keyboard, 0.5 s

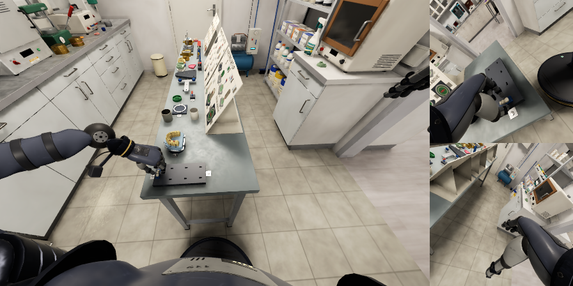R 411 182 248, 0 100 0, 10 0 99, 96, tips 15 -12 123, 21 106 124, 4 106 125, -13 107 122, -28 104 102. L -221 493 268, 0 100 0, -100 0 -5, 9, tips 15 -30 124, 16 -64 125, 6 -43 74, -10 -40 66, -21 -39 60. Base. Head 6 50. Camera 530, 0 77 64, 100 0 0

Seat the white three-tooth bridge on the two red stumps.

L> f1 x9 thumb 0 -4 0 index 0 6 0
